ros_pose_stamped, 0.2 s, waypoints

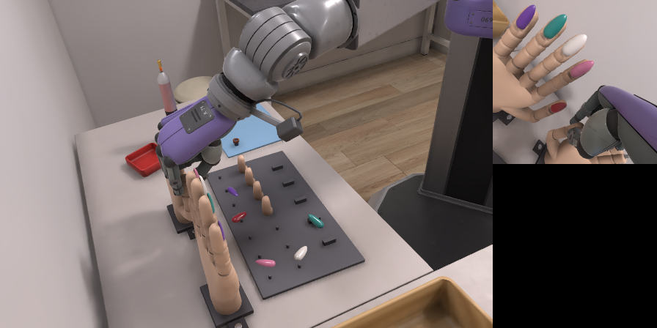R 798 -313 925, -6 -28 -96, 83 -54 10, 0, tips 12 42 120, 16 63 122, 7 32 70, -8 28 64, -17 31 56. Base. Camera 1126 35 1312, -64 -47 -61, -52 85 -11
pose: {position: {x: 0.7984, y: -0.3128, z: 0.9252}, orientation: {x: 0.873, y: 0.465, z: -0.094, w: 0.110}}
gripper: {position: 0.0000}
thumb: {thumb_x: 0.0121, thumb_y: 0.0424, thumb_z: 0.1198}
index: {index_x: 0.0160, index_y: 0.0630, index_z: 0.1223}
middle: {middle_x: 0.0067, middle_y: 0.0324, middle_z: 0.0704}
ring: {ring_x: -0.0082, ring_y: 0.0284, ring_z: 0.0636}
little: {little_x: -0.0168, little_y: 0.0306, little_z: 0.0556}
base: {forward: 0.0000, left: 0.0000, turn_left: 0.000}

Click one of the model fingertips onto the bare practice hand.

pose: {position: {x: 0.7969, y: -0.3151, z: 0.9194}, orientation: {x: 0.875, y: 0.464, z: -0.090, w: 0.101}}
gripper: {position: 0.0001}
thumb: {thumb_x: 0.0173, thumb_y: 0.0560, thumb_z: 0.1140}
index: {index_x: 0.0189, index_y: 0.0457, index_z: 0.1170}
middle: {middle_x: 0.0067, middle_y: 0.0323, middle_z: 0.0701}
ring: {ring_x: -0.0086, ring_y: 0.0286, ring_z: 0.0625}
little: {little_x: -0.0164, little_y: 0.0309, little_z: 0.0572}
base: {forward: -0.0005, left: 0.0003, turn_left: 0.000}
